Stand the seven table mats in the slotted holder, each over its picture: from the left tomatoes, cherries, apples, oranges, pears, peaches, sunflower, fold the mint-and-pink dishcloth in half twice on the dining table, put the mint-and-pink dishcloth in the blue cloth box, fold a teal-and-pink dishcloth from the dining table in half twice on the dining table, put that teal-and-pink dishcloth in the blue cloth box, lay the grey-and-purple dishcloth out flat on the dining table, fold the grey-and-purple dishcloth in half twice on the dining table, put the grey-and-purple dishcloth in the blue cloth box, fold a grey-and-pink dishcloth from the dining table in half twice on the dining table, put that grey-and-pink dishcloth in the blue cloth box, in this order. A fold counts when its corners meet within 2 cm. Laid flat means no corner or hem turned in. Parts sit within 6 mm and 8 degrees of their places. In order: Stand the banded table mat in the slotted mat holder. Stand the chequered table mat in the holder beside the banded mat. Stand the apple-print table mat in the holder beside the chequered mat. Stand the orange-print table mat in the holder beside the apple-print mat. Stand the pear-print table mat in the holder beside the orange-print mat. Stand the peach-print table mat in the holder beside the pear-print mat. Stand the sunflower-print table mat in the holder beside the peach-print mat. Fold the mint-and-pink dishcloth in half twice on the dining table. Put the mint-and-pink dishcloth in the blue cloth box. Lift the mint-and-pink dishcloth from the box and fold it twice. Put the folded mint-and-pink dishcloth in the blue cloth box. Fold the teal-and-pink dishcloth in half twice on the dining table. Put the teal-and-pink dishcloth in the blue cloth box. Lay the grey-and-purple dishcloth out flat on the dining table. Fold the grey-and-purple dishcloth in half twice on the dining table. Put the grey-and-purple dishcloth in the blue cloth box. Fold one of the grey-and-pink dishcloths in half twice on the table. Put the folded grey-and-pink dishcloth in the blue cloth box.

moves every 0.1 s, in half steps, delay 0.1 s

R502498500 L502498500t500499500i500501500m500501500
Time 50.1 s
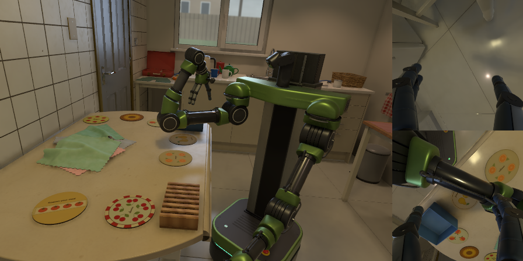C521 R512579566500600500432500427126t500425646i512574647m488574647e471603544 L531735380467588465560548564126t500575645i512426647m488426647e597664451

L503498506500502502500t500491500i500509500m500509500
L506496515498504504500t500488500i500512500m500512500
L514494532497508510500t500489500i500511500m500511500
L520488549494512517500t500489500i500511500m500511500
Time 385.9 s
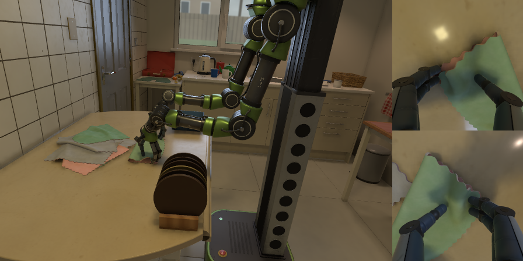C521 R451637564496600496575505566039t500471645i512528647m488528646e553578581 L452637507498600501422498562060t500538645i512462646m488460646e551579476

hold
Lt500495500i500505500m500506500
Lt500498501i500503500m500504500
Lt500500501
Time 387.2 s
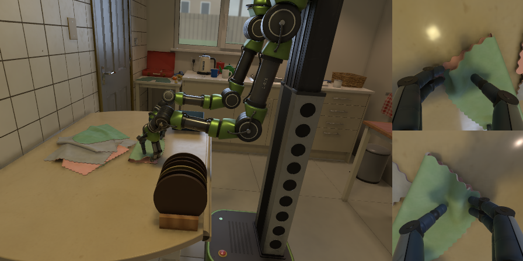C521 R452637564496600497575505566039t500471645i512528647m488528646e553578581 L453635507489599508423487562049t500534645i512468647m488467647e557580474

hold
hold
hold
L500498500
L496500502
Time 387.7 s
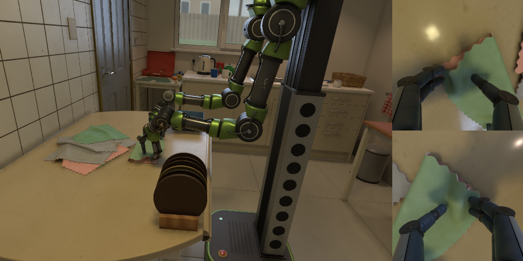C521 R451637564496600497575505566040t500471645i512528647m488528646e553578581 L453635507489599509423486562049t500534645i512467647m488467647e557580474

L494502503
L492502503
L491502505
L489500505
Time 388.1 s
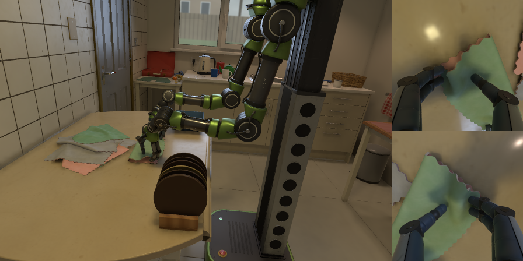C521 R451637564496600496575505566040t500471645i512528647m488528646e553578581 L451635508489599509423486562049t500534645i512467647m488467647e556580474

L489500505
L491500505
L491500505
L493500505
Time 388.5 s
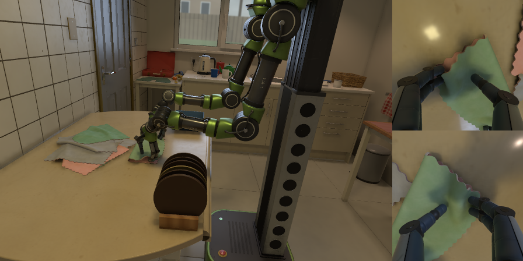C521 R451637564496600497575505566040t500471645i512528647m488528646e553578581 L449636509489599509423486562049t500534645i512467647m488467647e554580475

L494500503
L498502500
L502502496
L507502493
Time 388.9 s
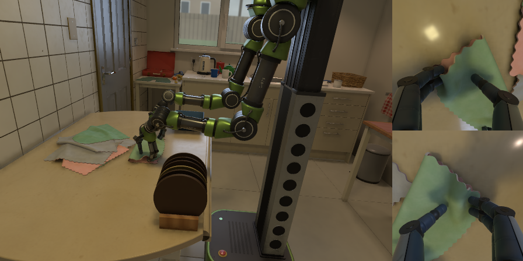C521 R451637564496600496575505566040t500471645i512528647m488528646e553578581 L448636509489599509423486562049t500534645i512467647m488467647e553580475

L511502489
L512500487
L514500488
L514498488
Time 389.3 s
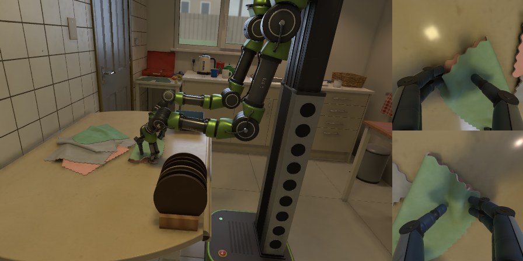C521 R451637564496600496575505566040t500471645i512528647m488528646e553578581 L450636507489599509423486562049t500534645i512467647m488468646e554580474

L514500488
L512500487
L511500489m500499500
L509498491
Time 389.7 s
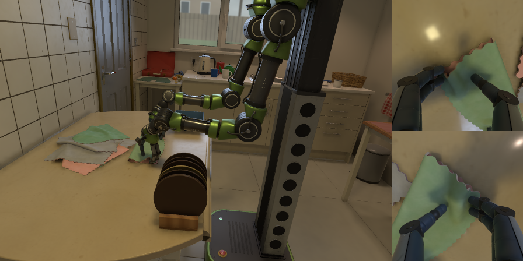C521 R451637564496600496575505566040t500471645i512528647m488528646e553578581 L452636505489599509423486562049t500534645i512467647m488468646e557580474

Lm500498501
hold
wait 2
R502496500 L502496500m500498500
R502492500 L502494500
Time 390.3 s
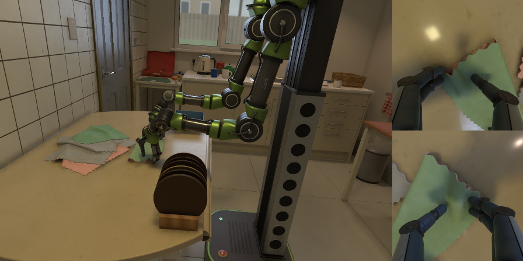C521 R451637564496600496575505566040t500471645i512528647m488528646e553578581 L452636504489599509423486562049t500534645i512467647m488467647e557580474

R502486500 L502486500
R502482500 L502480500m500500499
Lm500501500
Lm500501500
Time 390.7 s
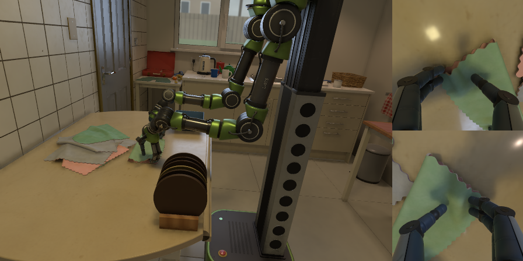C521 R451635564496600496575505566040t500471645i512528647m488528646e554578581 L452634504489599509423486562050t500534645i512467647m488466647e557580474

R500496500 L502496500
hold
hold
hold
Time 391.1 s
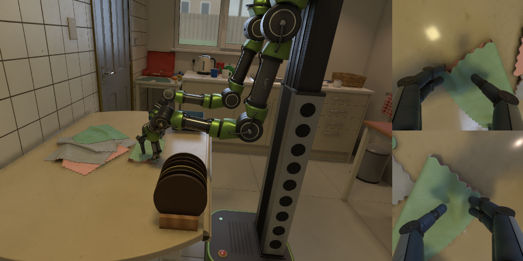C521 R451634564496600496575505566040t500471645i512528647m488528646e553578581 L452633504489599509423486562049t500534645i512467647m488467647e557580474

hold
R502488498t500491500i500509500m500509500 L500488498
R502478496500496500500t500485500i500515500m500515500 L499476492
R500470486500488500500 L488460468498502498500
R499470474502478500500 L477452443497504496500
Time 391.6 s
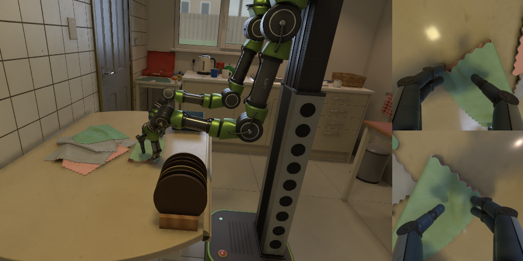C521 R451632564496600496575505566059t500461646i512537647m488537647e553578581 L452631504489599509423486562049t500534645i512467647m488467647e557580473

R496476463502468500500 L466450417495506493500
R497482457502464498500 L459452404495506493500
R495486455502462498500 L456454398493506493500
R495486455502460498500 L456454398493506493500
